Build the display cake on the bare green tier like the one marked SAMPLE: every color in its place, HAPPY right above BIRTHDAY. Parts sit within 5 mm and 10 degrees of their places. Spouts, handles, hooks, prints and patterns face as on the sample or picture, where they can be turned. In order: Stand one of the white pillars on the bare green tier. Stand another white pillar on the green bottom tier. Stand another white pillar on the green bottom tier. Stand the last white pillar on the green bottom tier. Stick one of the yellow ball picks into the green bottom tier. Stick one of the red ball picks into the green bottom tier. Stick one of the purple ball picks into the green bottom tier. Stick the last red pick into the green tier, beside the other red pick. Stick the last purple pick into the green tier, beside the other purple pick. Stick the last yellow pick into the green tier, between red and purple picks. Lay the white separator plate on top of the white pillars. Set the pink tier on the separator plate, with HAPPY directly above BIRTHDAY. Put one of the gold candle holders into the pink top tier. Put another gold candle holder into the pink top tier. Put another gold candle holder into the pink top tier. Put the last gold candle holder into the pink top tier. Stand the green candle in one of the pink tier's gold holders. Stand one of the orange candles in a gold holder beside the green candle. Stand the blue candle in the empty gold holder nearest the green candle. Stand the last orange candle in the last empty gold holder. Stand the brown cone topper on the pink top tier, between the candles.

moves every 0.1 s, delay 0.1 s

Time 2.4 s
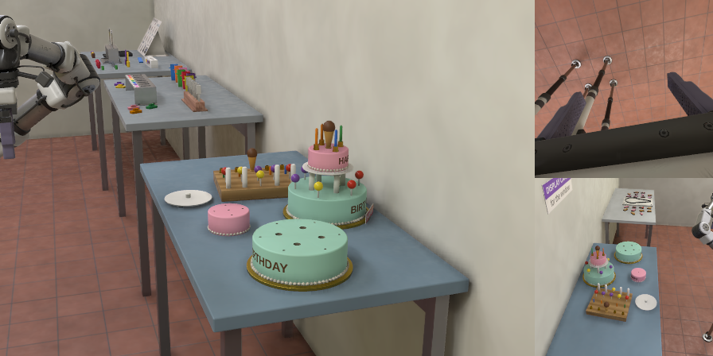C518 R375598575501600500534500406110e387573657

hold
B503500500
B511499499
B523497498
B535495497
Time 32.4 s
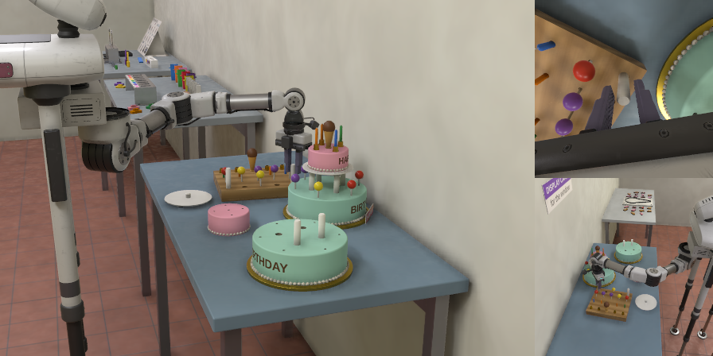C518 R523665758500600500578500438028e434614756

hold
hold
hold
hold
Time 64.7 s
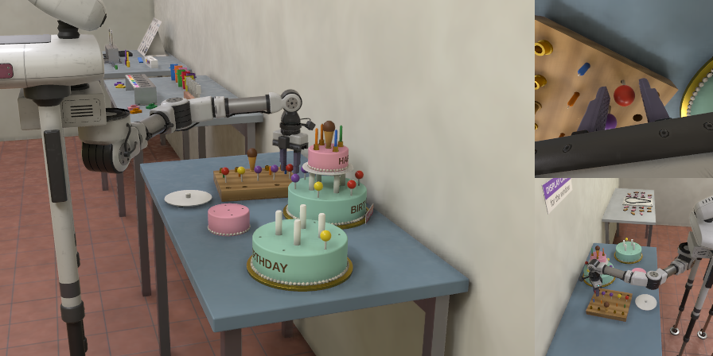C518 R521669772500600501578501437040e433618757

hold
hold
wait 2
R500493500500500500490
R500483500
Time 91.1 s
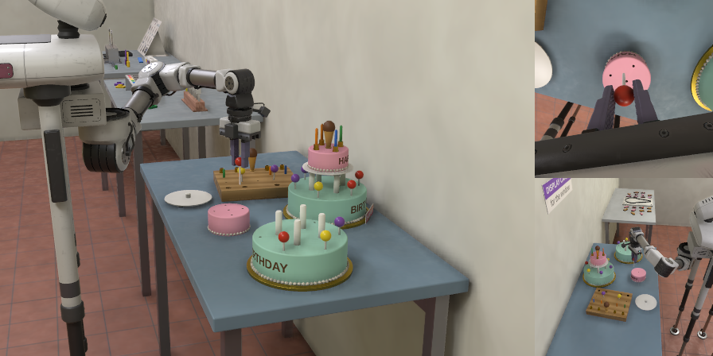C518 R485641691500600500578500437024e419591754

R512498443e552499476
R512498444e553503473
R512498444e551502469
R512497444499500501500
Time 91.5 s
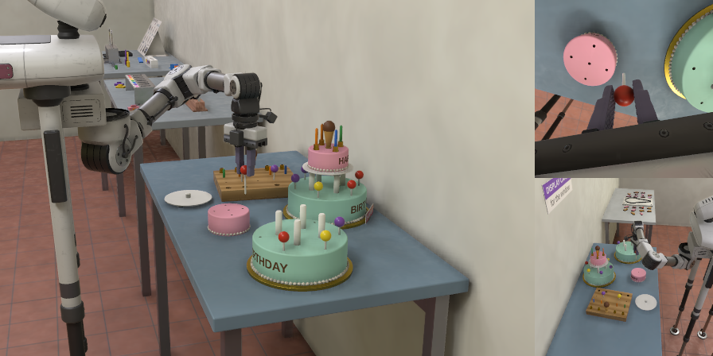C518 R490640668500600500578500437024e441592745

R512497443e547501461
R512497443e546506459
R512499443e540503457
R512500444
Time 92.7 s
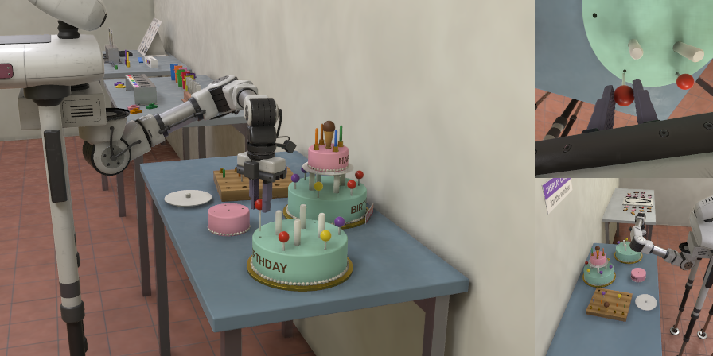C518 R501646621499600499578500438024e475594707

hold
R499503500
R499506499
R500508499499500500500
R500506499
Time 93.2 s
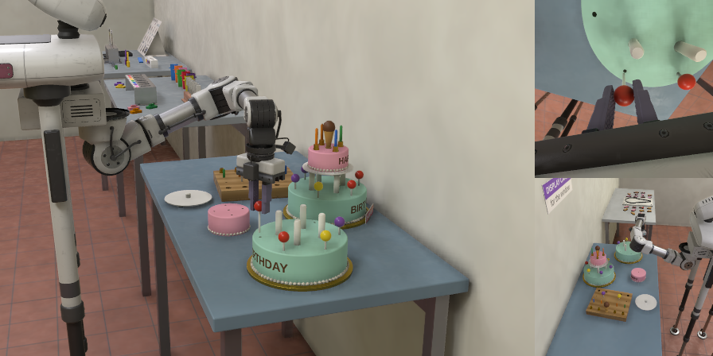C518 R500648621499600499578500437024e476594707

R500506500
R500507500
R501511501
R501516501
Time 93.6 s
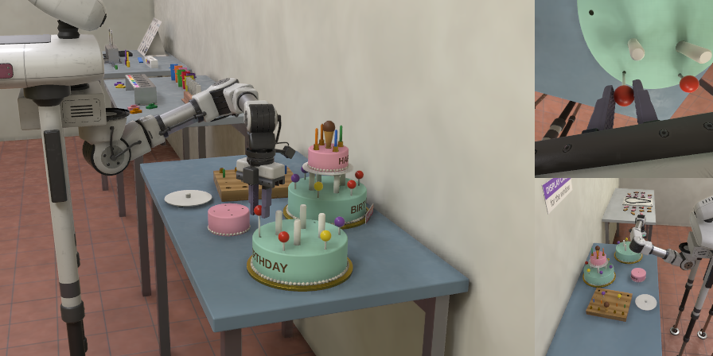C518 R500650621499600498578499437024e476596708

R500522501501500500500
R500526500501500500490
R500527500501500500490
R500525501
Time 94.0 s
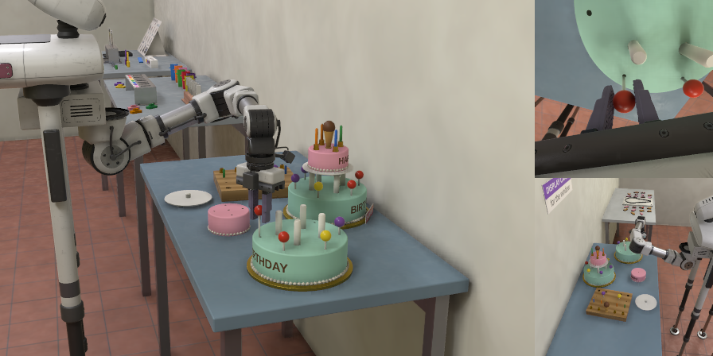C518 R501654621500600498578498437026e476597708

R500520501
R500513501500500501500
hold
hold
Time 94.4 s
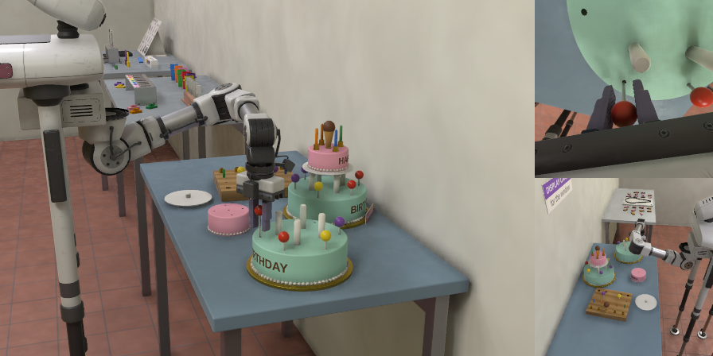C518 R501658621500600498578499437025e477599708

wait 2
R500504500
R500500500
R500498500
R501496500
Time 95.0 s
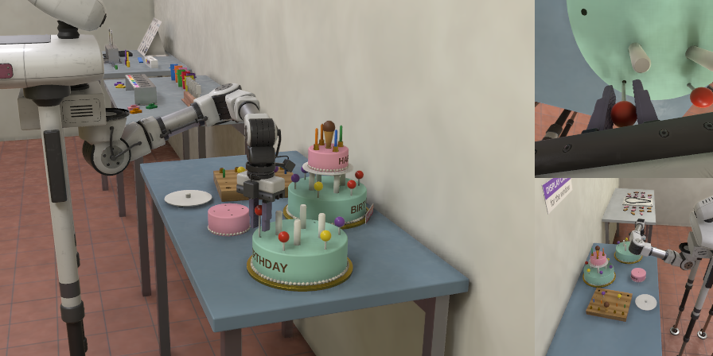C518 R501658621500600498578499437024e477599708

R501496500
R502497500
hold
hold
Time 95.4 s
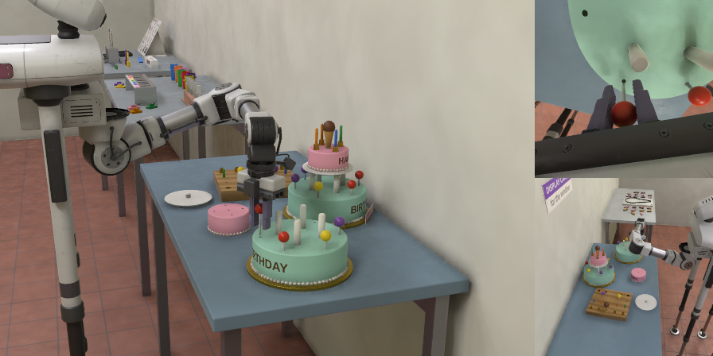C518 R501657621500600498578499437024e477599708

hold
R499502500
R500504501
R500505501
R500505500
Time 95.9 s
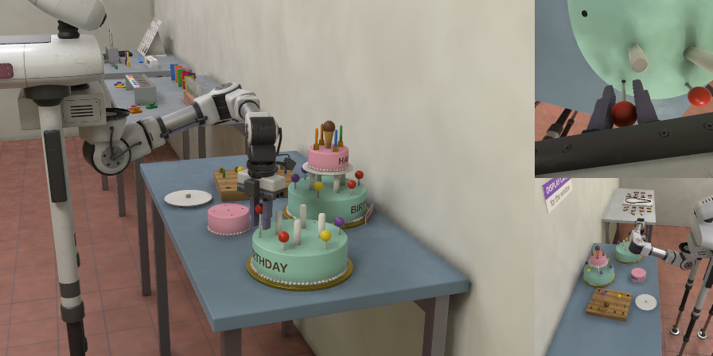C518 R501657621500600498578499437024e477599708

R500506499
R500508499
R499510500
R499511500
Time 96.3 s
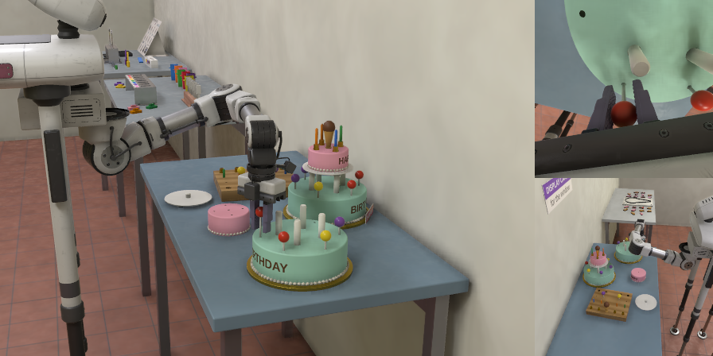C518 R501660621500600498578499437024e477600708

R499509500
hold
hold
hold
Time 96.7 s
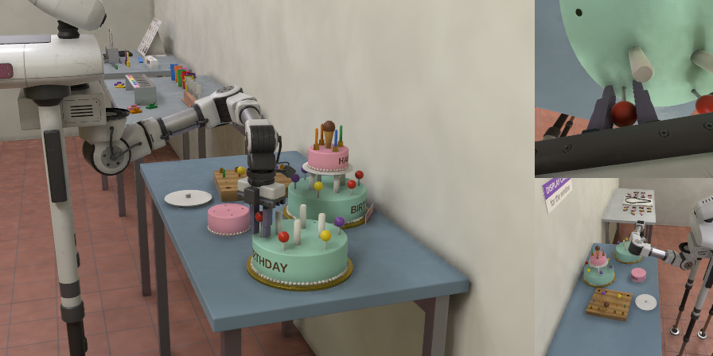C518 R501662621500600498578499438024e478601708

R500500500
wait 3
R500500500500500500510
R500500500500500500508
hold
hold
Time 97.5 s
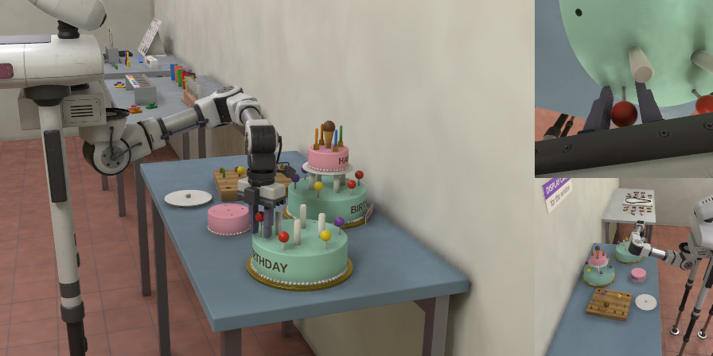C518 R501662621500600498578499437034e478601708

R500499500
R500496500
R499493500
R499491500
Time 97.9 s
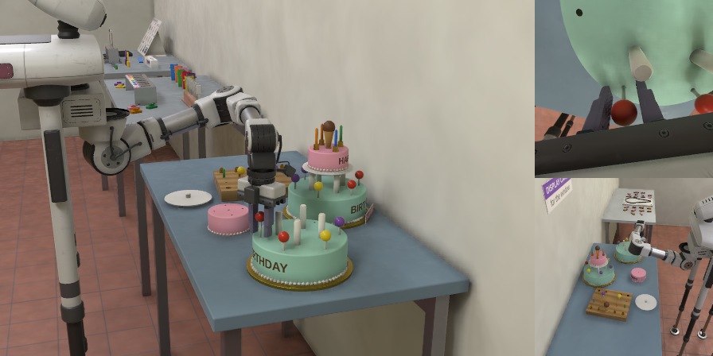C518 R501661621500600498578499437032e478601708

R500491500
R501493500
R500495500
hold
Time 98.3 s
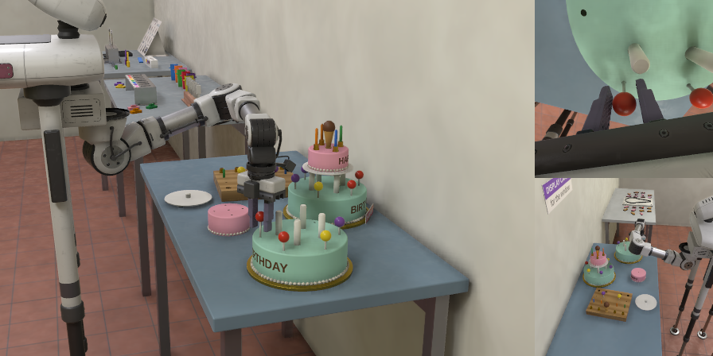C518 R501658621499600498578499437032e477599708

R500499500
hold
hold
R500500500500500500485
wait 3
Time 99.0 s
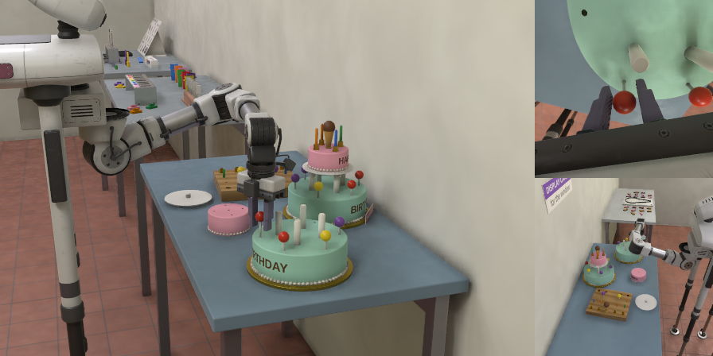C518 R501658621500600498578499437032e477599708

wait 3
R500502500500500500490
R500505500
R500509500
R500513500
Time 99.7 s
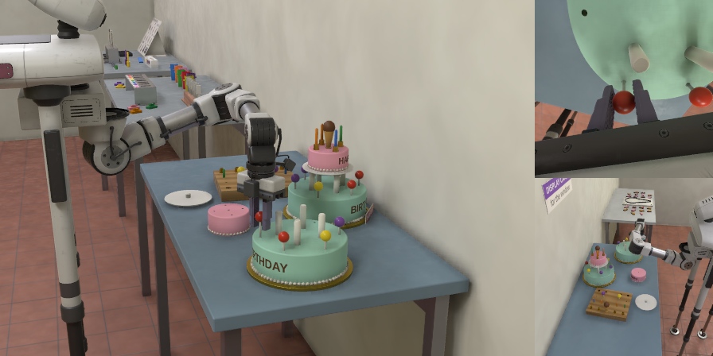C518 R501658621500600498578499437024e477599708

R499514500
R499515500
R499511500
R500507500
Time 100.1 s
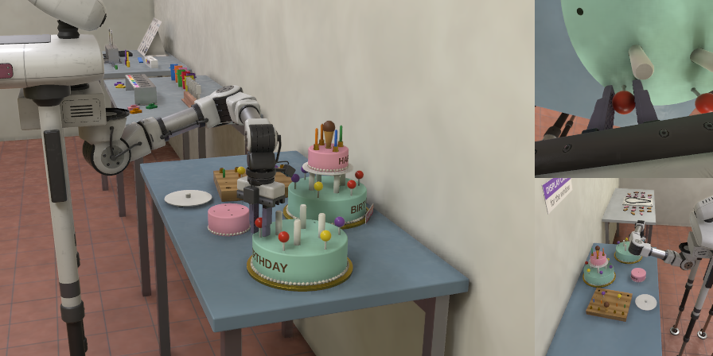C518 R501662621500600498578499438024e478601708

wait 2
R500503500500500500516
R500501500
hold
R500500500
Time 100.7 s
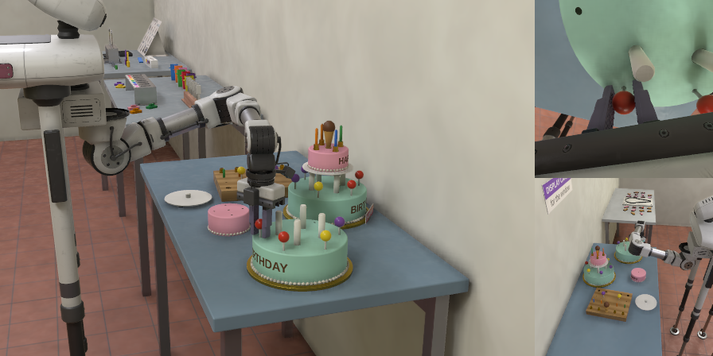C518 R501662621500600498578499438024e478601708

R500499500
R500497500
R499489500
R500479500
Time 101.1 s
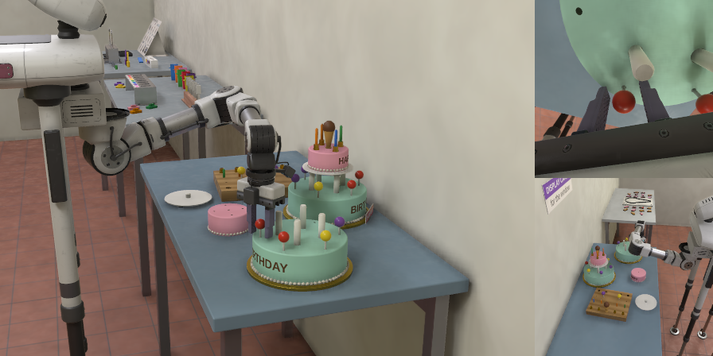C518 R501662621500600498578499438040e478601708

R500465503
R501458508
R501461524
R502472540
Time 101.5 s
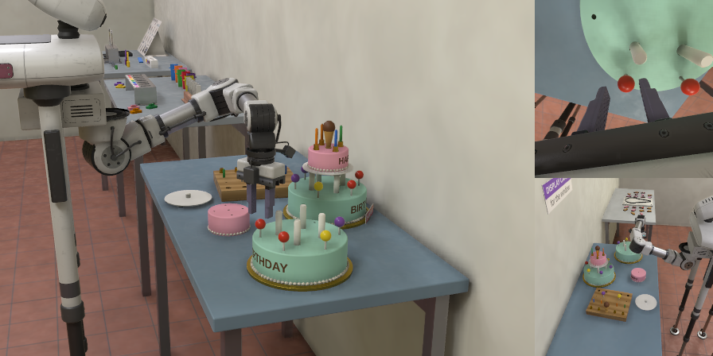C518 R501648623500600498578499438040e475596709

R504485553
R504495557
R504501558
R503503558501500500500
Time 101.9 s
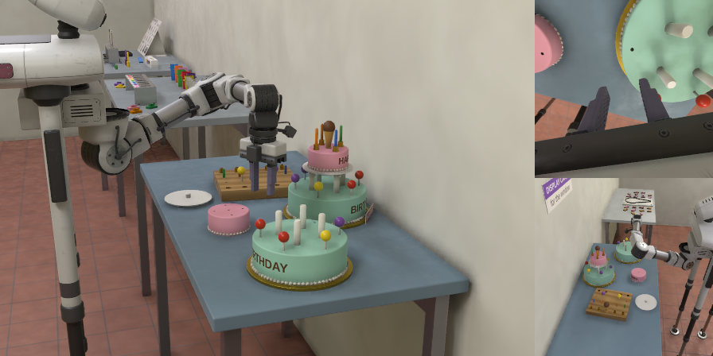C518 R502642644500600498578499438040e466594724

R503504557
R503504557
R504504557
R504503558
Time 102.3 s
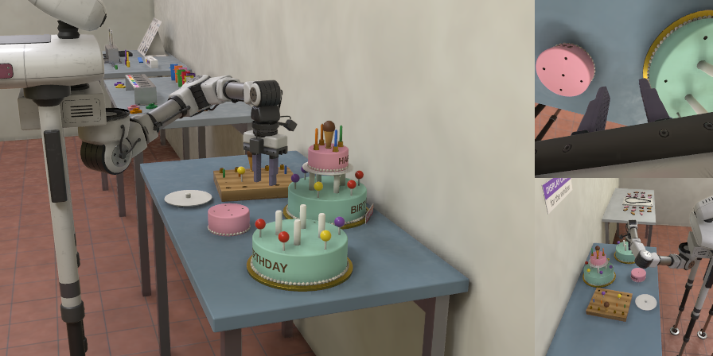C518 R503644667500600498578499438040e454598739

R504503558
R503503558501500500500
R503504557
R504504557
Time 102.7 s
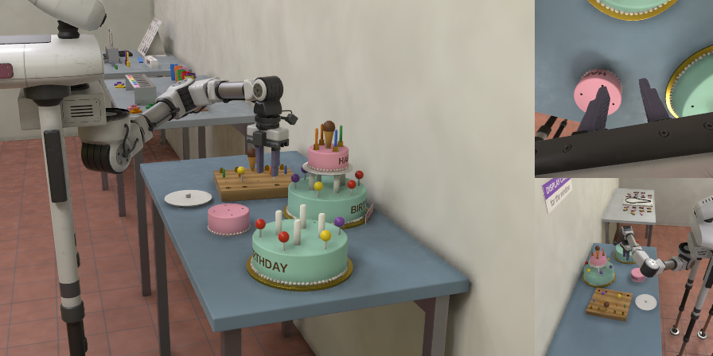C518 R504645690500600499578499437040e441603750

R504504557e470497513
R504503558501500500500e469489510
R503502558e474493508
R503503558e479503508
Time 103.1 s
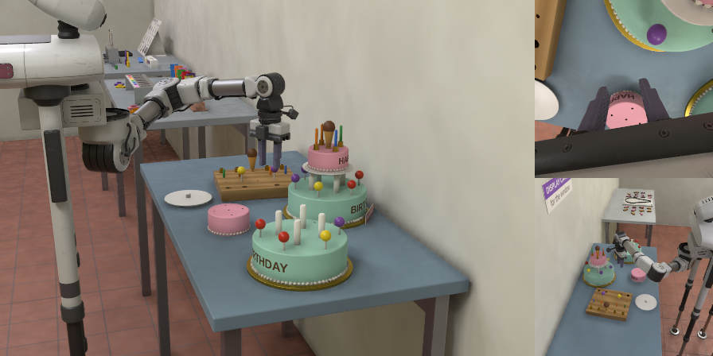C518 R505646713500600499578500437040e429603755

R504504557
R504504557
R504504557
R503504558
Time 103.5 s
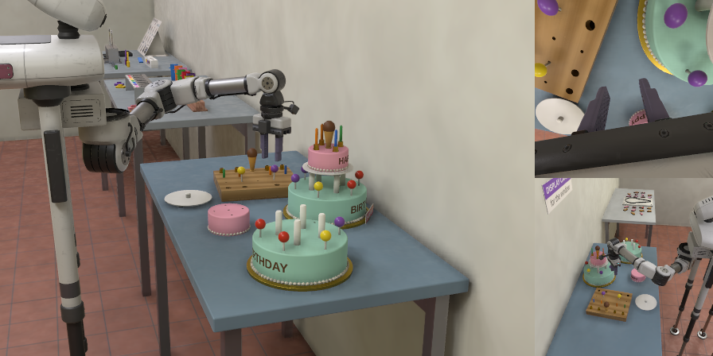C518 R506648736500600500578500437040e422605758

R503505558
R503508556
R504518552
R503528545501500499500
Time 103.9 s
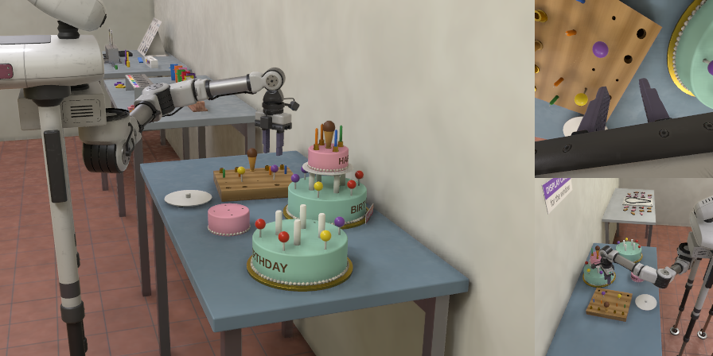C518 R507650759500600499578500437040e419608759

R502537529
R501539514
R501534503501500500500
R500524500
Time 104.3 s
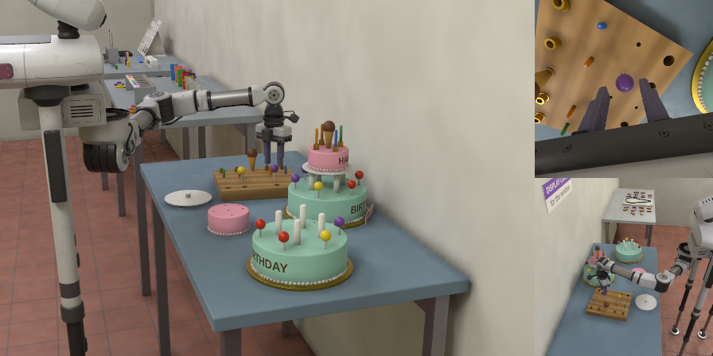C518 R508664769500600500578500437040e419615761

R500512500
R500504500
hold
hold
R500500499500500500477
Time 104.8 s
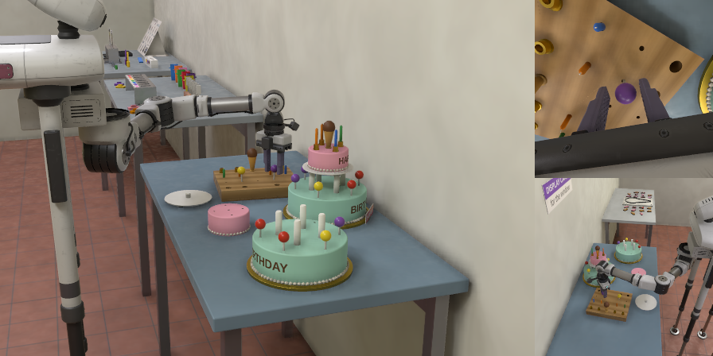C518 R508669769500600501578500437040e419618761

hold
R500500500
hold
hold
hold
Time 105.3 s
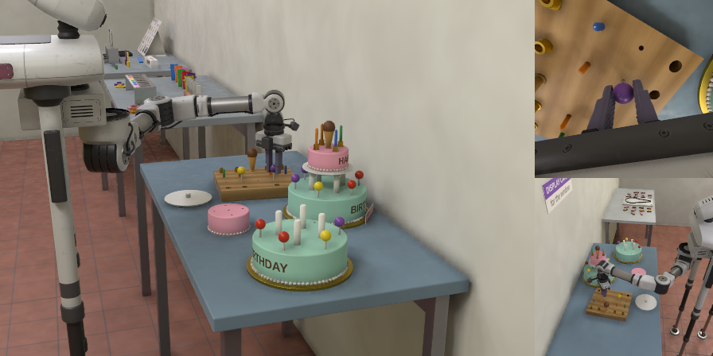C518 R508669769500600501578500437024e419618761

R500494500
R500484500500500500490
R500469499
R500456499
R499452490
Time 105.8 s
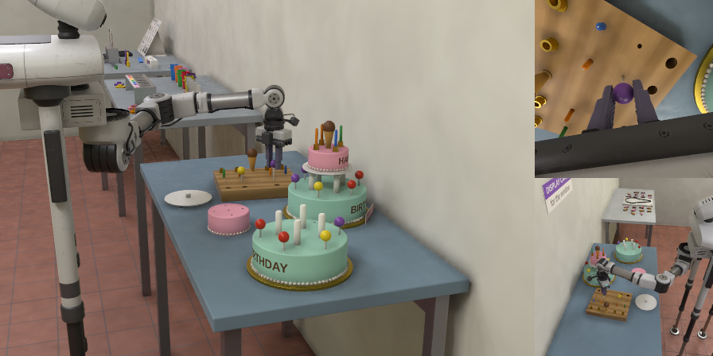C518 R508663769500600501578500437024e419615761

R498456474
R497468457
R496481447
R494492442
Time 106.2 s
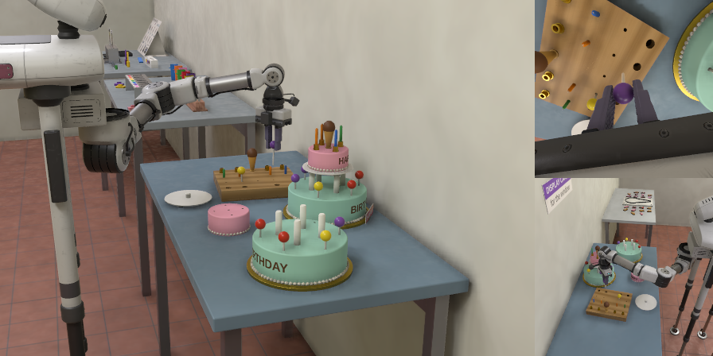C518 R507646760500600501578500438024e419606759

R494498440
R495500439
R497500439500500500500
R500500439
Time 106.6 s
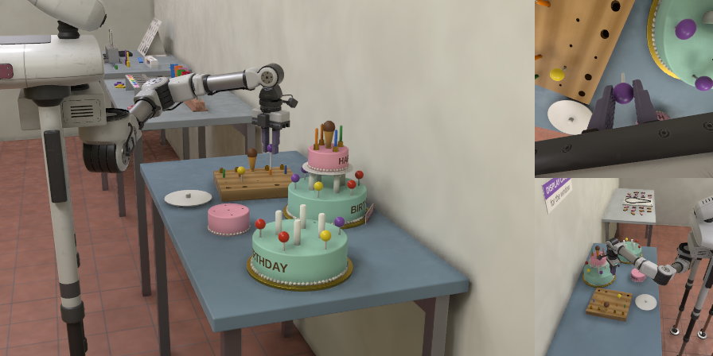C518 R505644736500600501578501438024e420603758

R503500440
R507500440
R510500440
R513500441
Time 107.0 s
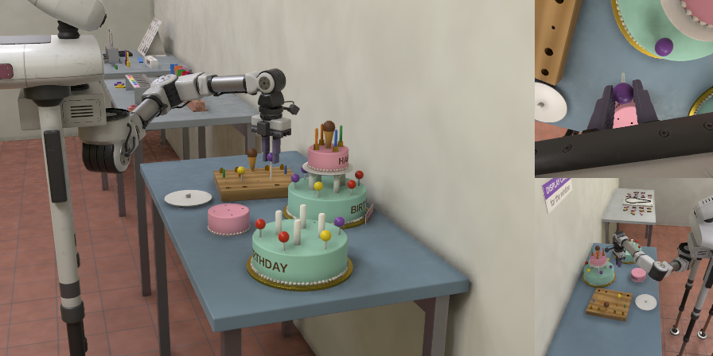C518 R507644712500600502578501438024e429600754

R515500442500500499500
R518500443
R521499444
R523500444
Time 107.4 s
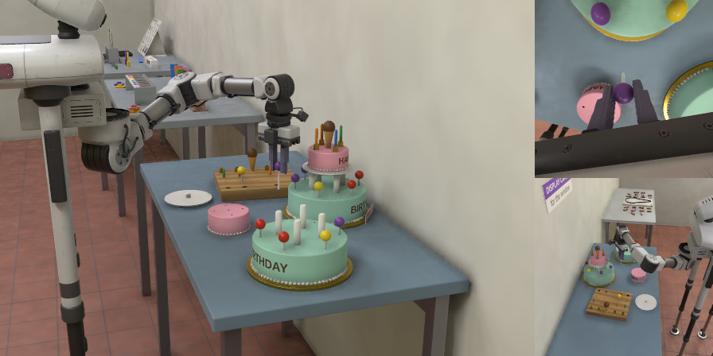C518 R513644689501600502578500438024e445597745

R525500445
R526500446
R526500446
R525501448
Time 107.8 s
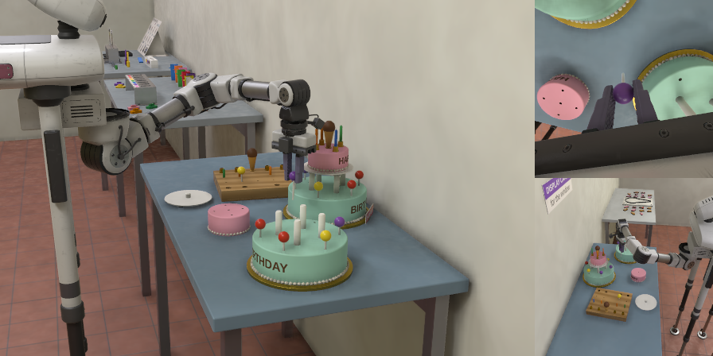C518 R523644667501600502578500438024e461596731

R523502452501500499500
R519504462
R513506473
R508506485
